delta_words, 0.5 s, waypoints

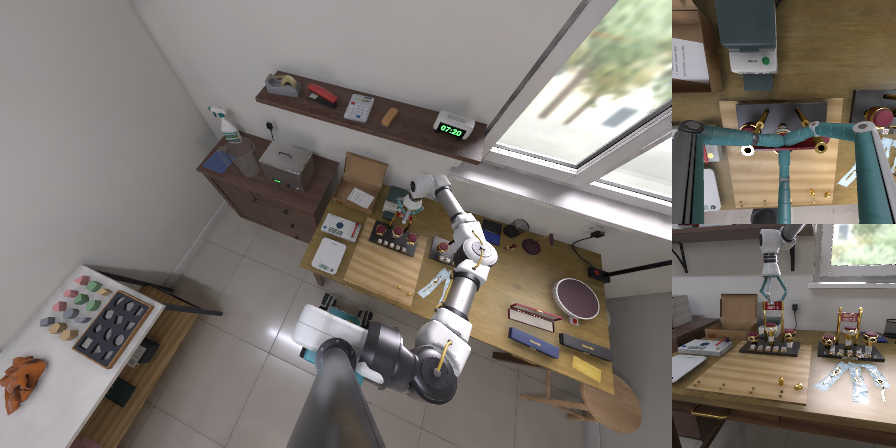R 358 1067 537, 3 100 -1, 60 -3 -80, 1, tips 0 -6 167, 6 2 167, -7 5 168. Base. Camera 1259, 0 91 42, 100 0 0

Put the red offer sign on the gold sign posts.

R down 11 away 1t500505498i492498497m508495495 B500500500
